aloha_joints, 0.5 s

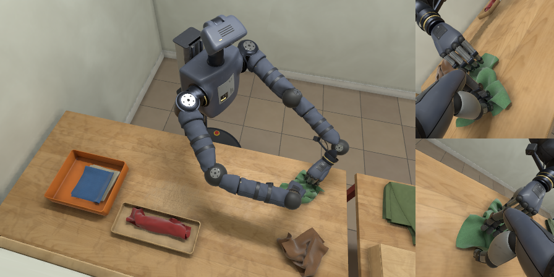R joints 73 29 -72 56 108 -78 -75, 624 -159 35, 0 0 -100, -9 100 0, 41, tips 15 19 125, 21 75 126, 4 75 125, -13 76 122, -28 78 109. L joints 78 -6 -76 9 119 -78 -91, 656 -20 18, -2 -13 -99, 14 98 -13, 0, tips 15 -35 126, 23 -50 125, 3 -49 127, -13 -47 122, -28 -49 109. Torso joints 617. Base. Camera 627 -724 1219, -35 40 -85, 76 65 -1
[1.361, -0.112, -1.334, 0.162, 2.070, -1.361, -1.596, 0.00, 0.015, -0.035, 0.126, 0.023, -0.050, 0.125, 0.003, -0.049, 0.127, -0.013, -0.047, 0.122, -0.028, -0.049, 0.109, 1.281, 0.513, -1.257, 0.969, 1.890, -1.369, -1.315, 0.43, 0.015, 0.019, 0.125, 0.021, 0.075, 0.126, 0.004, 0.075, 0.125, -0.013, 0.076, 0.122, -0.028, 0.078, 0.109, 0.617, 0.000, 0.000, 0.000]

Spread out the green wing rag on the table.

[1.362, -0.119, -1.333, 0.147, 2.070, -1.365, -1.604, 0.00, 0.017, -0.055, 0.119, 0.020, -0.039, 0.121, 0.004, -0.043, 0.124, -0.013, -0.047, 0.122, -0.028, -0.049, 0.109, 1.285, 0.561, -1.250, 1.049, 1.873, -1.327, -1.202, 0.43, 0.015, 0.019, 0.125, 0.021, 0.075, 0.126, 0.004, 0.075, 0.126, -0.013, 0.076, 0.122, -0.028, 0.078, 0.109, 0.617, 0.000, 0.000, 0.000]
